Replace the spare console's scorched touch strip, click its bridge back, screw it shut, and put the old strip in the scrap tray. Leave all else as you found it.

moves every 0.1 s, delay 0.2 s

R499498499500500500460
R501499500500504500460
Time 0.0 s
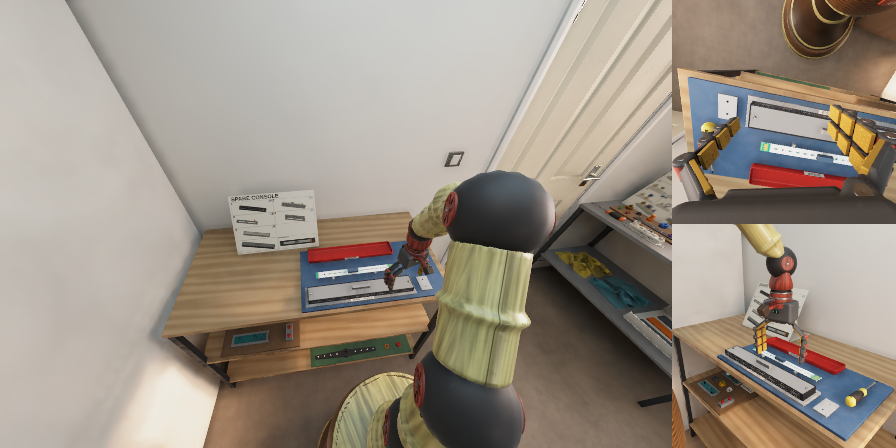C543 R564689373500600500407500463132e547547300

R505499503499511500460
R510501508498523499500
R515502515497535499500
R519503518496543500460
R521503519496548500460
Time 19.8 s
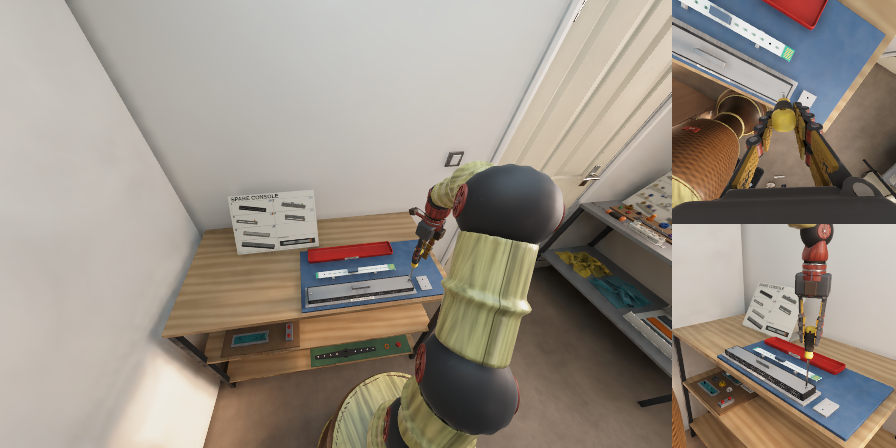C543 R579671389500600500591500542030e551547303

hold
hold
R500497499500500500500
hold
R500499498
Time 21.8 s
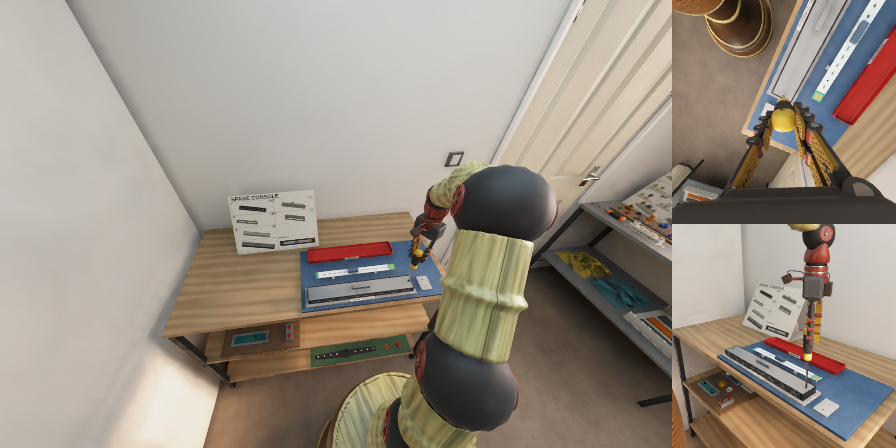C543 R579672391500600499423500564030e552548306

R497501498501442500500
R497501498500441500500
R498501498500441500500
R498501497500442500500
R498501497501442500500
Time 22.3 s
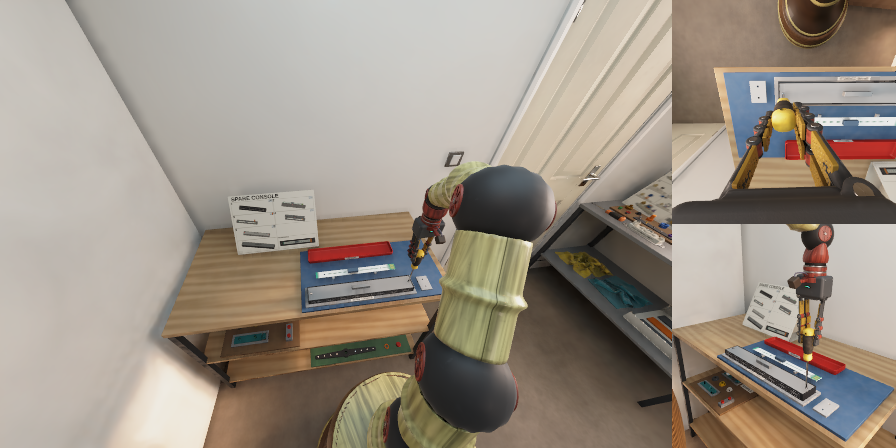C543 R578672391500600499408500462030e552548306

R498501496501441500500
R499501496500441500500
R499501497500442500500
R500501497500447500500
R499497497500469500500
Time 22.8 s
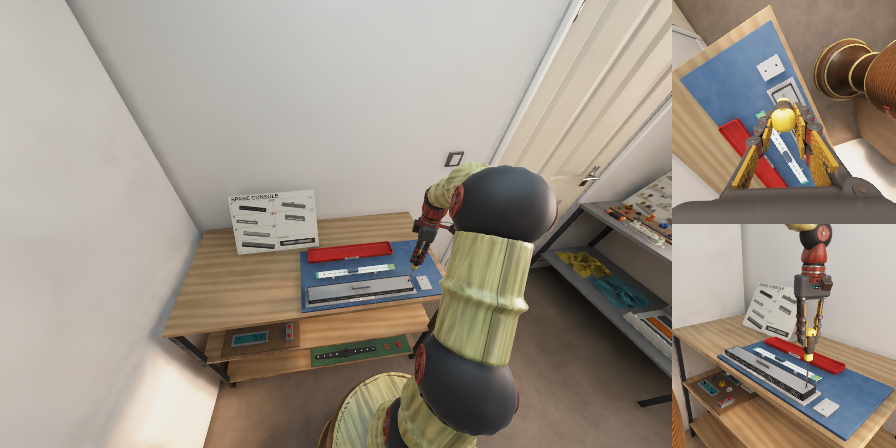C543 R577672390500600499491499400030e551548305

R499493498501498500500
R499492499501527500500
R499495499500547500500
R499498500500555500500
R500499501500556500500
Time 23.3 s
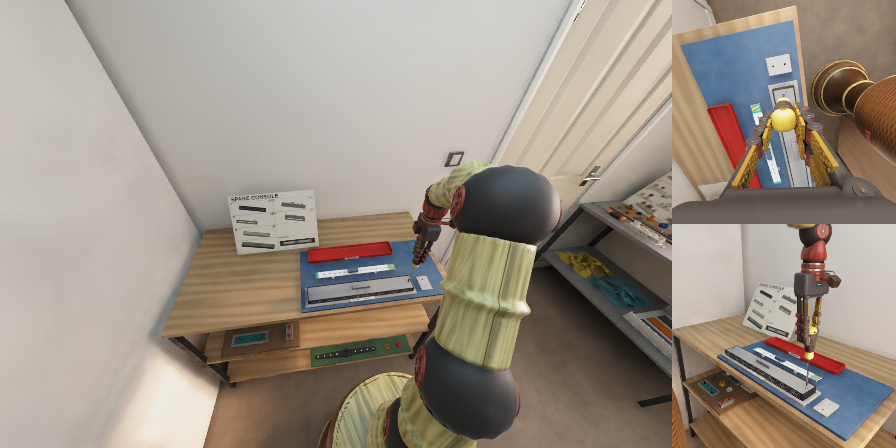C543 R577670390500600500479500402030e551547303

R501498501500556500500
R501498500500557500500
R501497500500557500500
R501497499500557500500
R501498499500557499500
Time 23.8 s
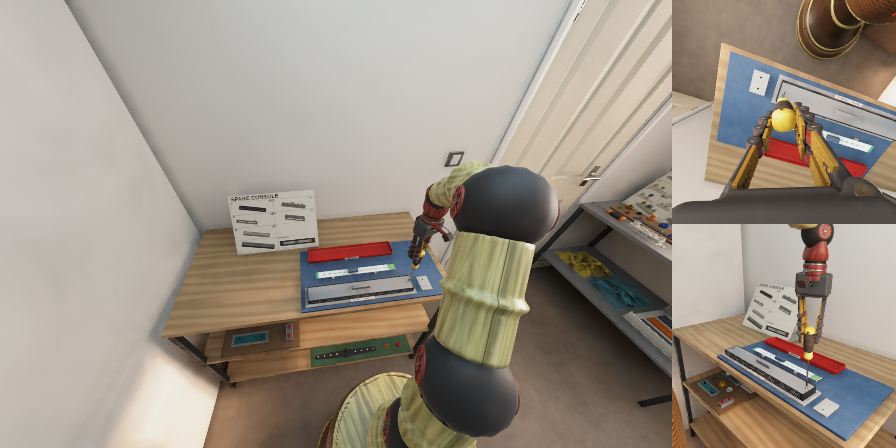C543 R578671390499600500404499471030e551548304

R501498499500557499500
R501498498500556500500
R501498498500556500500
R501498497500557500500
R501498497500557500500
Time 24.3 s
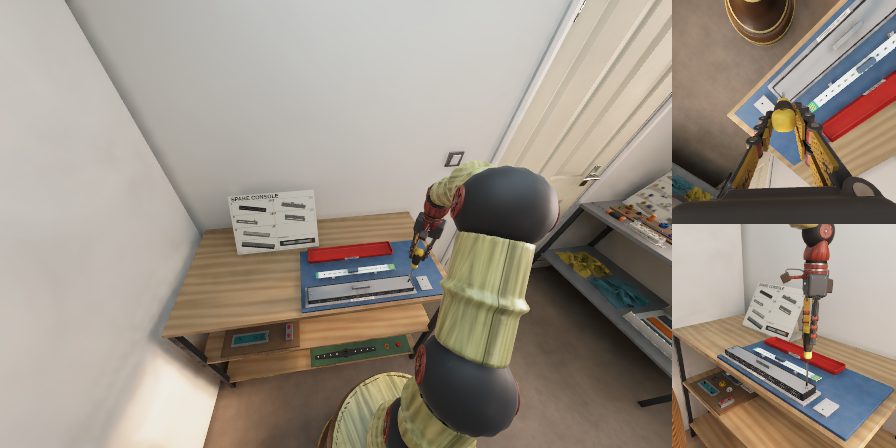C543 R579671391500600500428500570030e551548304

R501498497500557500500
R500498496500557500500
R499498496500557499500
R499498496500557499500
R499498497500557500500
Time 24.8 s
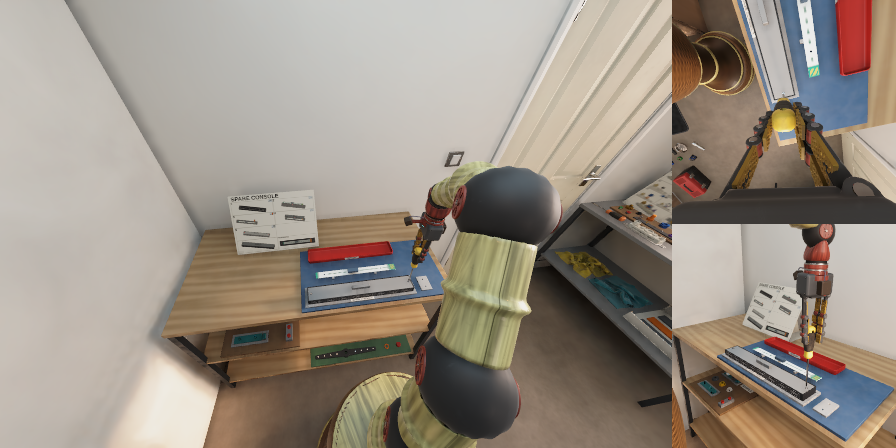C543 R579671389500600500528500596030e551548303

R499498497501557500500
R498498497500557499500
R498498497500553499500
R498498499500533500500
R499498499
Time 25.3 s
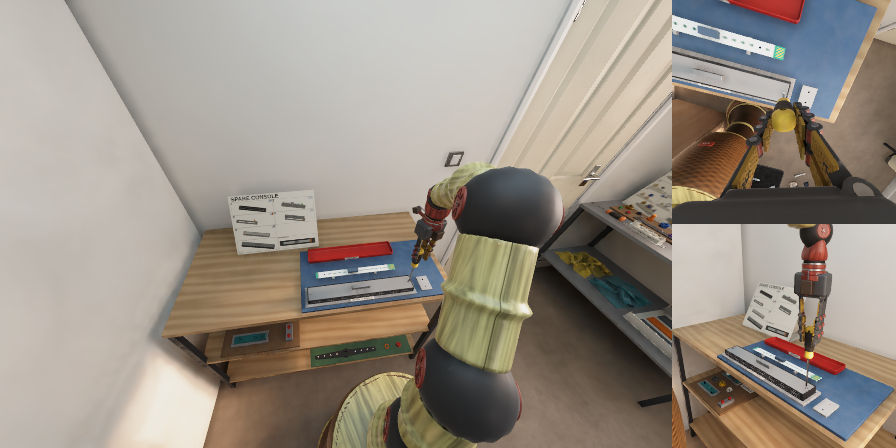C543 R579671389501600500597499523030e551547303

R500498499500502500500
hold
R499498498
hold
hold
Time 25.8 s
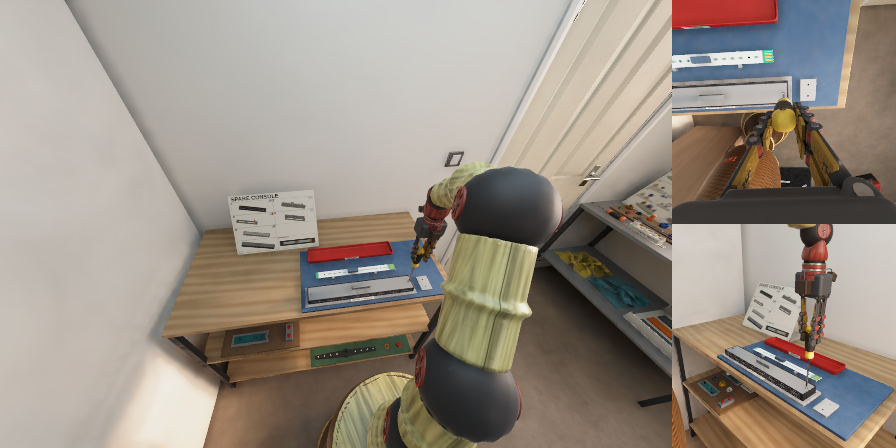C543 R579671389500600500599500513030e551547303

R500502498
R500506498500496500500
R500505499501476500500
R501502499500454500500
R501501500500444500500
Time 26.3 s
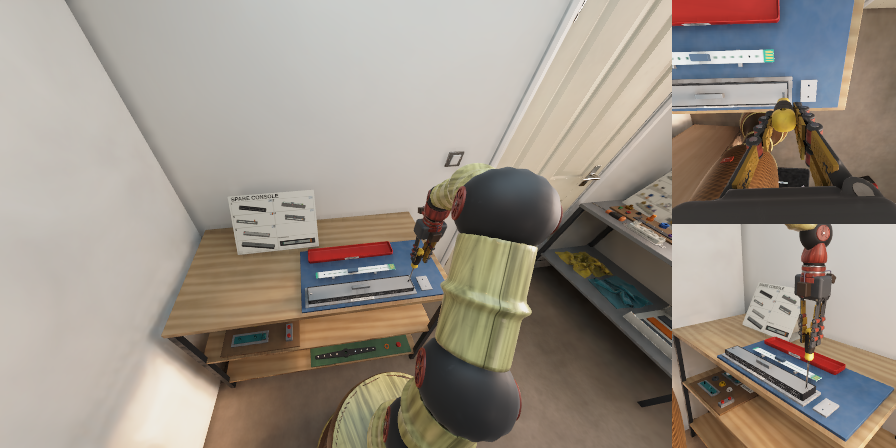C543 R579672389500600500596500528030e551548303

R501501500500442500500
R500501501500442500500
R500501501500442500500
R500501500501441500500
R499501500501441500500
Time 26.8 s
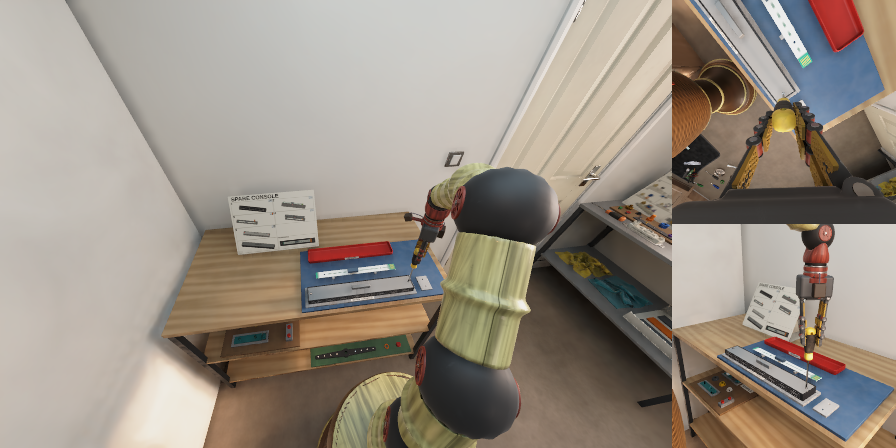C543 R579672390500600500522500598030e552549305

R498501500501442500500
R498501500501442500500
R498501500501441500500
R497501500501441500500
R497501499501442500500
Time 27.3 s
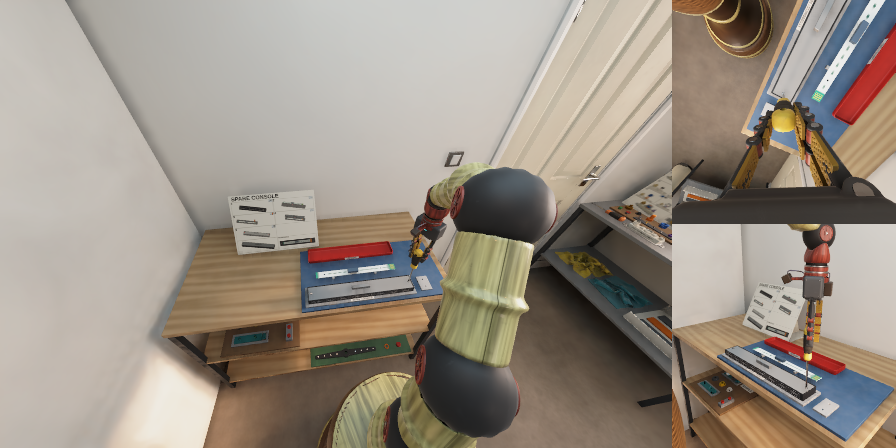C543 R579672391499600500431500572030e552549305

R497501499501442500500
R497501498501441500500
R497501498501441500500
R497501497501442500500
R498501497500442500500
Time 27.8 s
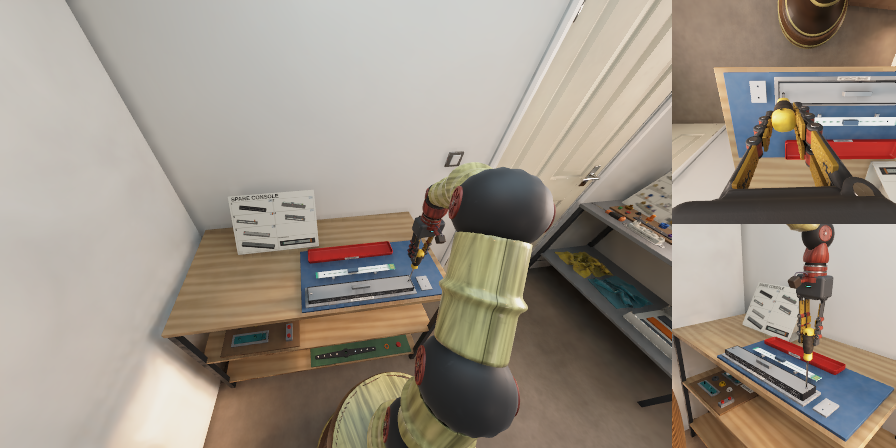C543 R578672391500600499408500462030e551549305

R498501497500441500500
R499501496500441501500
R499501496501442501500
R499500496501447500500
R499497497501470500500
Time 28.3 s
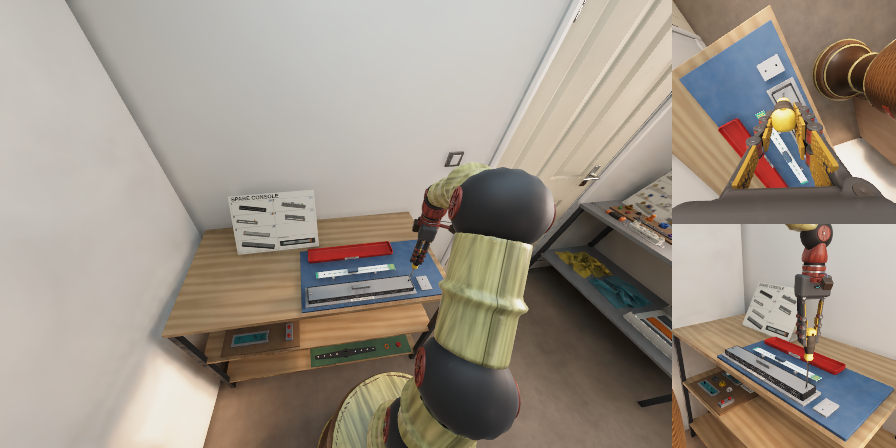C543 R577672390500600499491499400030e551549304

R499493498500498500500
R499492499500526500500
R499495500500546500500
R499498500500555500500
R500498501500557500500
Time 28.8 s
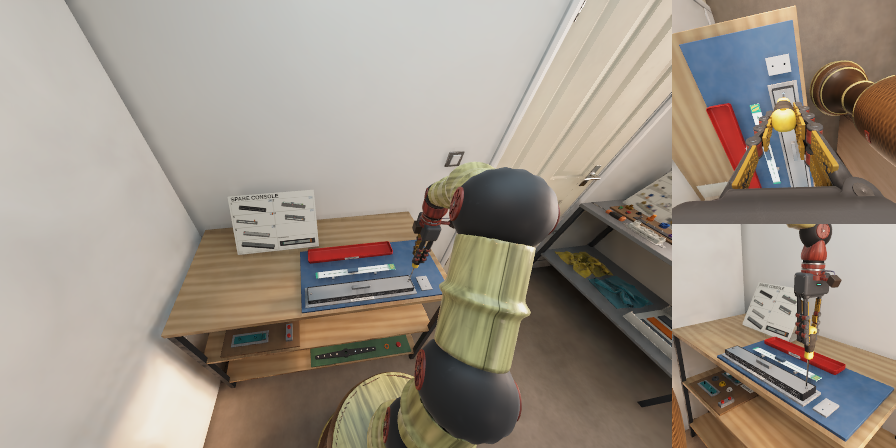C543 R577670390500600499480499402030e551548303

R501498501500557499500
R501498500500556499500
R501498500500556500500
R501498500500557500500
R502498499500557500500
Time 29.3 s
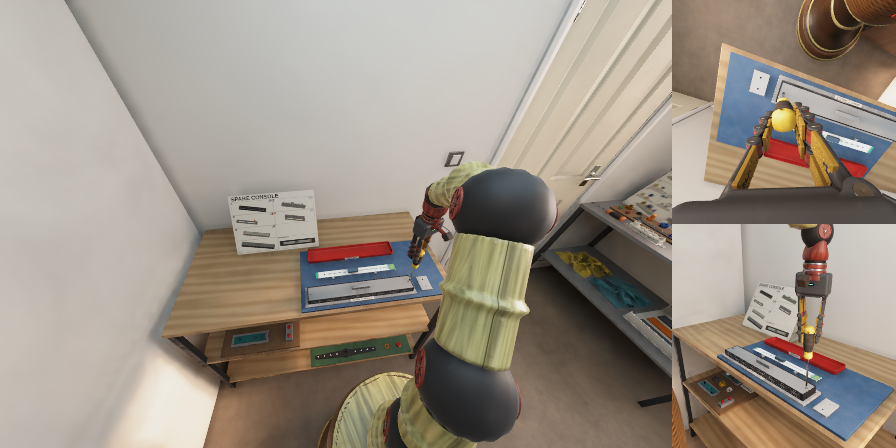C543 R578671391500600499404499470030e551548304

R502498499500557499500
R502498498500557499500
R501498498500557500500
R501498497501557500500
R501498497500557499500
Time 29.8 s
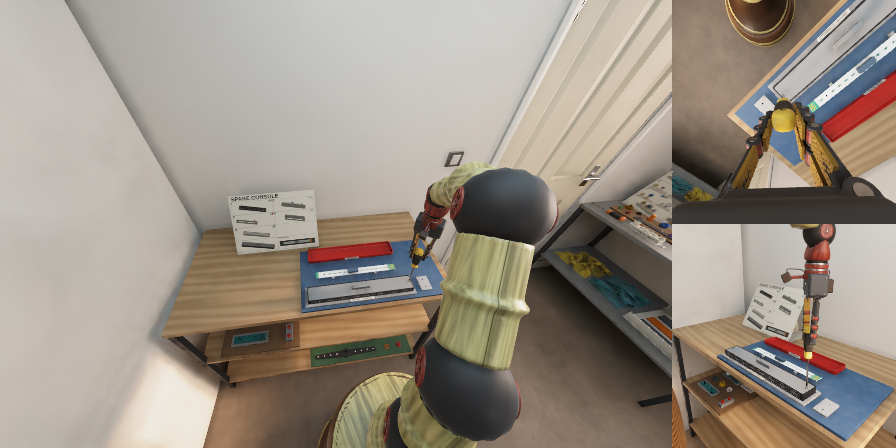C543 R579671391500600500422500562030e551549304

R501498496500557500500
R500498496500557500500
R499498496500557500500
R499497496500556499500
R499497496500556499500
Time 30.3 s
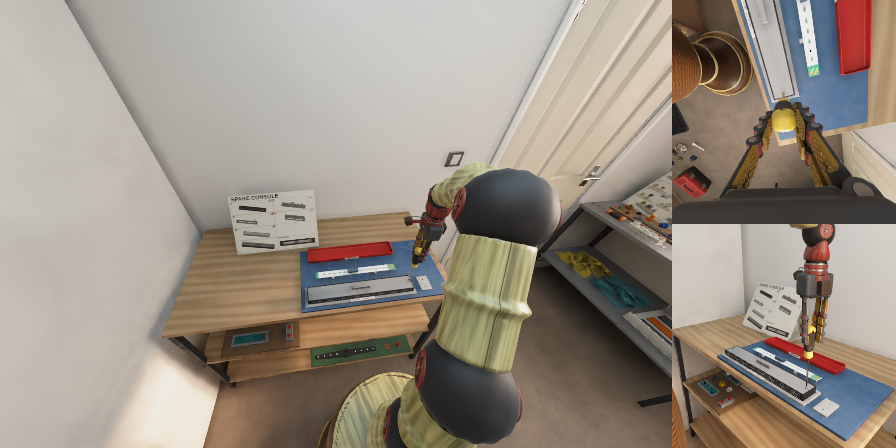C543 R579671390500600500528500596030e551548303

R498498497500557500500
R498499497500557500500
R498498497500553500500
R498498498500533500500
R499498498500512499500
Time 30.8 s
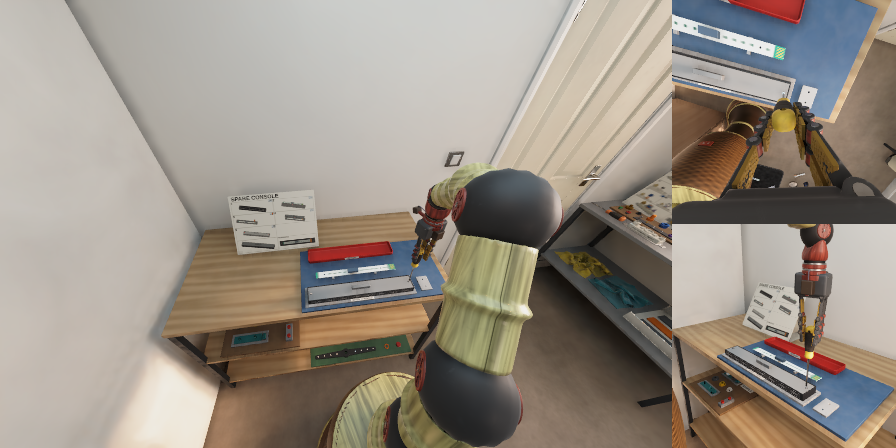C543 R579671389500600500597500524030e551548302

hold
hold
R499502499
R499506499500496500500
R500505499500476501500
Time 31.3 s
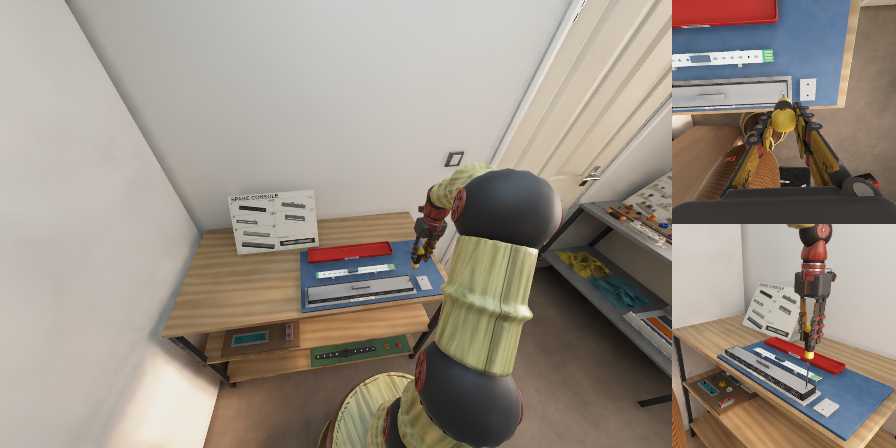C543 R579671389501600500599499513030e551548303

R501501499500454501500
R501501500500444500500
R500501500500442500500
R500501501500442500500
R500501501500442501500
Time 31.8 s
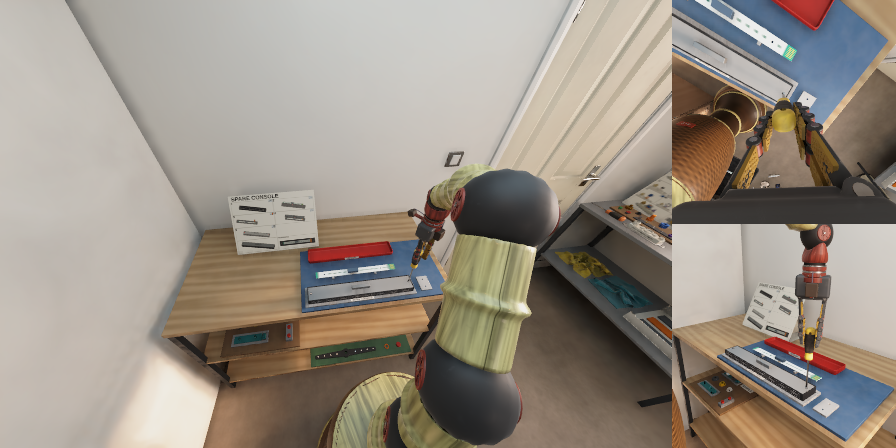C543 R579672390500600500561500579030e551549304

R500501501500442501500
R499501500501441501500
R498501500501441500500
R497501500501442500500
R497501500500442500500
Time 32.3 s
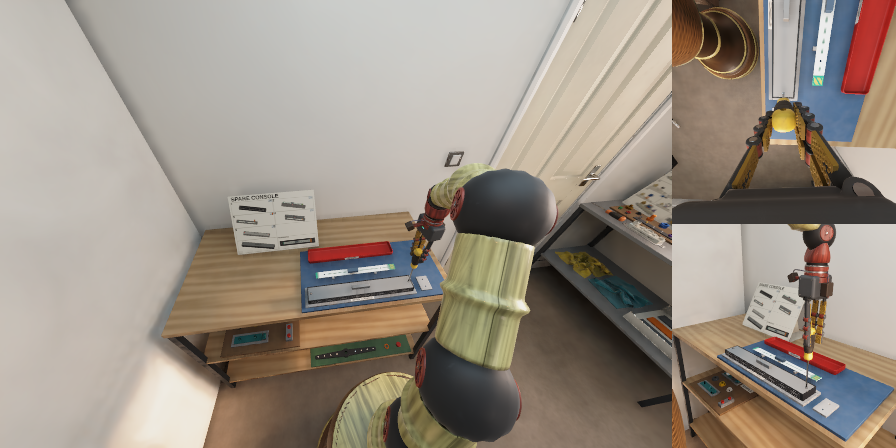C543 R579672391500600500458500591030e552549305

R497501500500441500500
R497501499500441501500
R497501498501442501500
R497501497501442501500
R497501497500442500500
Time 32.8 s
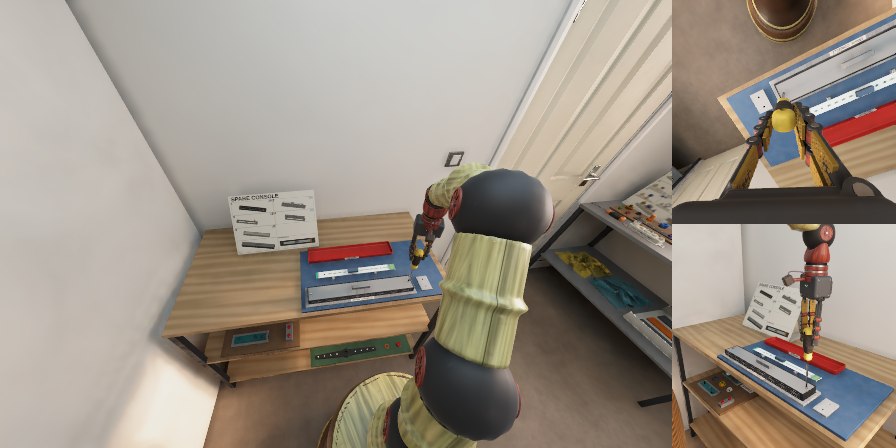C543 R578672391500600500400500505030e551549305

R497501497500441500500
R498501497500441500500
R498501496500442500500
R499501496501442500500
R499501496501441500500
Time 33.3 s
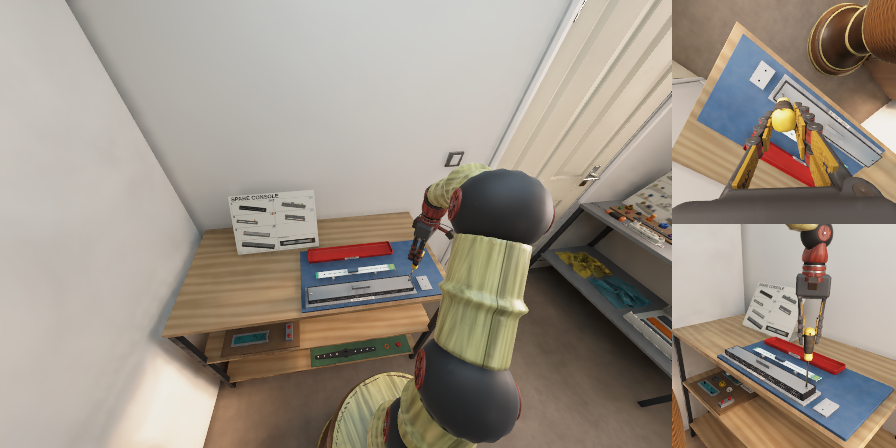C543 R577672390500600499450499414030e551549305

R500500496500446500500
R500497498500470500500
R499493498500498500500
R499492499500526500500
R499494500501547500500
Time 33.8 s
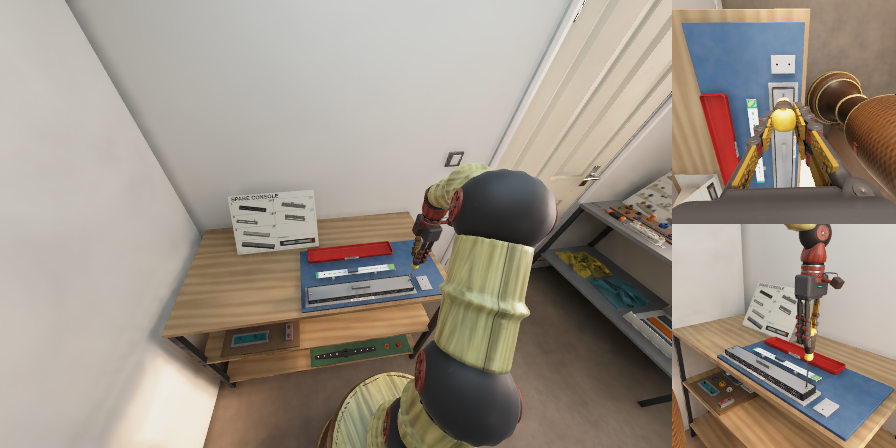C543 R577671389500600499514499401030e550548303

R500498501500555500500
R500498501500556500500
R500498502500557499500
R501498501500557499500
R501498500500557500500
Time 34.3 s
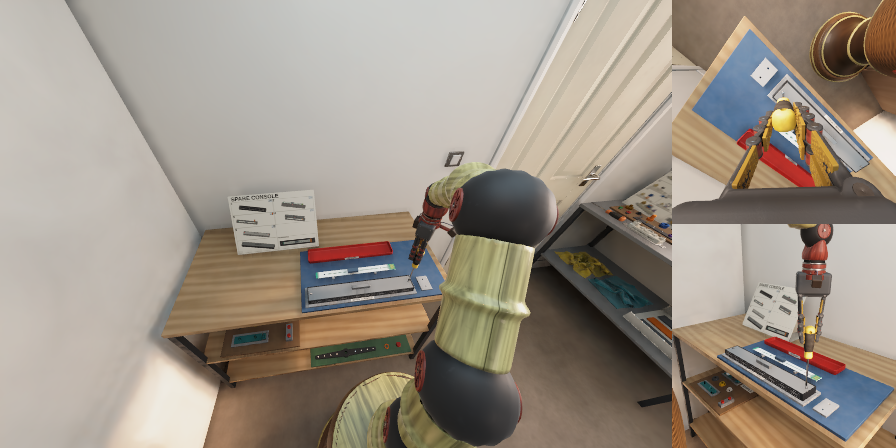C543 R577670390500600500425500434030e551549303

R502498499500557500500
R502498499500557500500
R501498499500557500500
R501498498500557499500
R502498497500557499500
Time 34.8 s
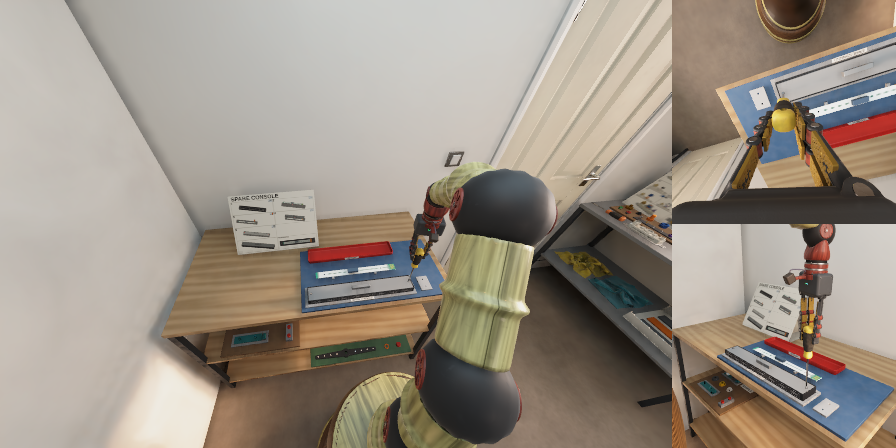C543 R578670391499600500406499534030e551549304

R501498497500556500500
R501497497500556500500
R501498497500557499500
R501498496500557499500
R499498496501557500500
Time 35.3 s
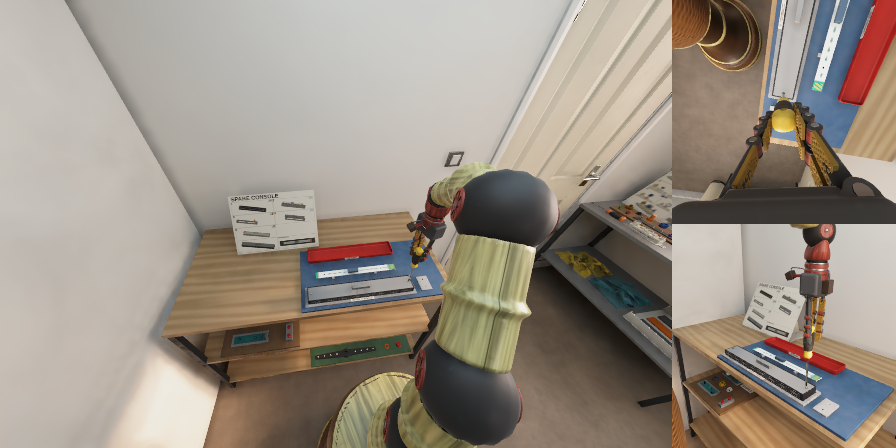C543 R579670390500600500485500599030e551549303

R499498496501557500500
R499498496500557500500
R499498496500557500500
R498498497500557500500
R497498497500553500500
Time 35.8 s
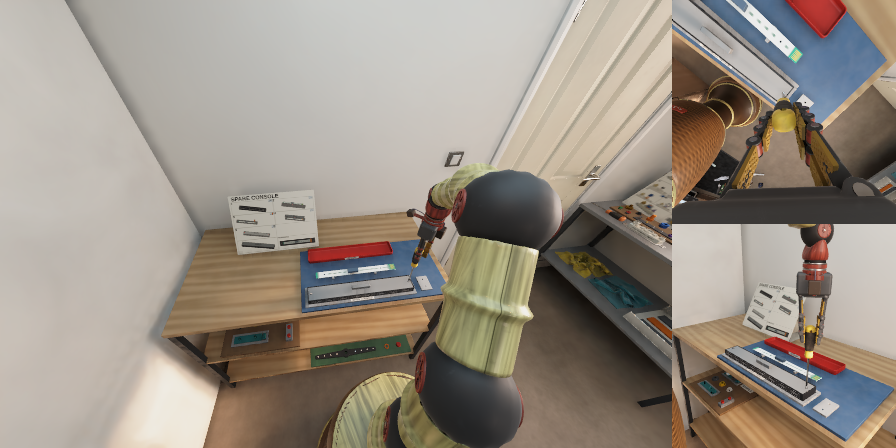C543 R579670389500600500573500568030e551548302

R498498498500533499500
R499498498500512499500
R499498499500502500500
hold
hold
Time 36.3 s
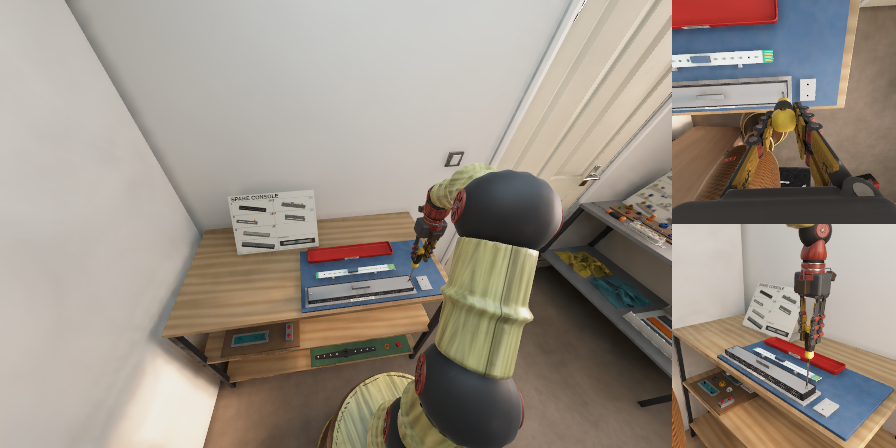C543 R579670389501600500599499513030e551548302

R499502498
R499506498500496500500
R500505499500476500500
R501501500500454500500
R502501500500444501500
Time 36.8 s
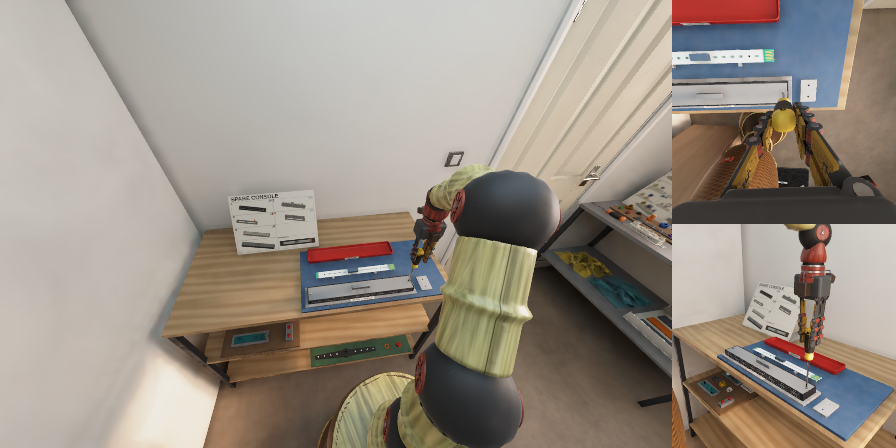C543 R579672389501600500596499528030e551549303

R501501500500442501500
R500501500500442500500
R499501500501442500500
R499501501501441500500
R499501501500441501500
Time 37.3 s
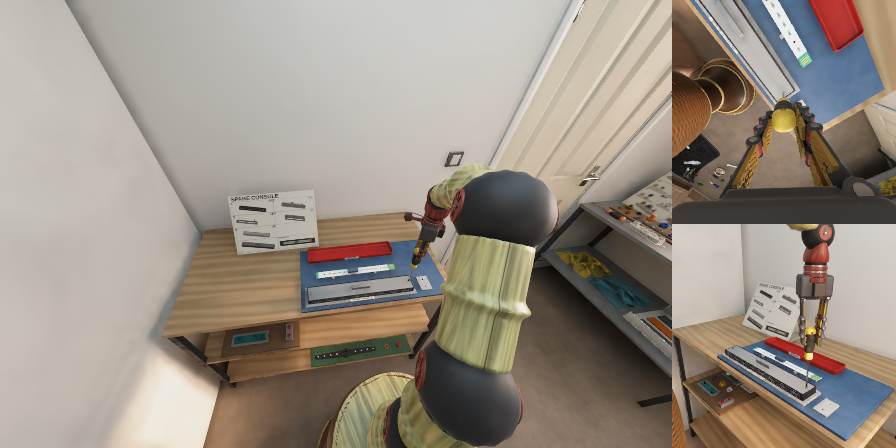C543 R579672390500600500522500598030e552549304

R499501501500442501500
R498501500501442500500
R497501499501441500500
R497501499501441500500
R497501499500442500500
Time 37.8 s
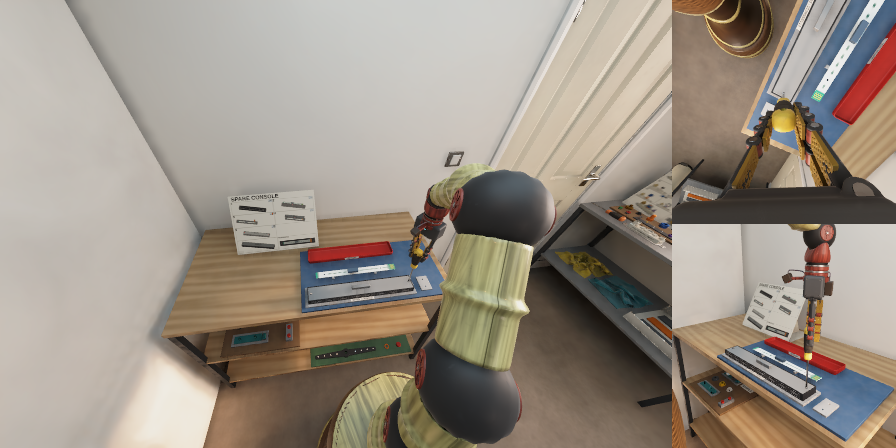C543 R579672391500600500423500564030e552549305

R497501499500442500500
R497501498500441500500
R497501497501441500500
R497501497501442500500
R497501497500442500500
